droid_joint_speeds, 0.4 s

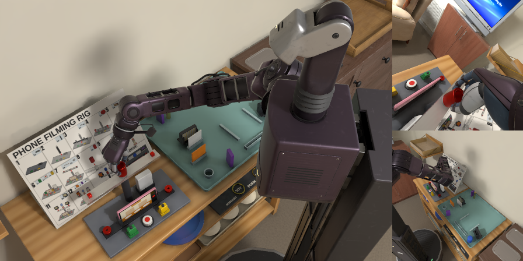R joints 35 34 -39 84 67 -66 -38, 517 -128 200, 0 -2 -100, 47 88 -2, 14, tips 4 20 105, 19 55 105, 5 38 59, -8 34 52, -18 33 48. Torso joints 830. Base. Camera 188 528 1184, 9 -65 -76, -99 -13 -1

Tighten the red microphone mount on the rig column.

[0.00, 0.00, 0.00, 0.00, 0.00, 0.00, 0.00, 0.82, -0.004, -0.042, 0.007, -0.009, 0.041, 0.011, 0.000, 0.000, 0.000, 0.000, 0.000, 0.000, 0.000, 0.000, 0.000, 0.000, 0.000, 0.000, 0.000]
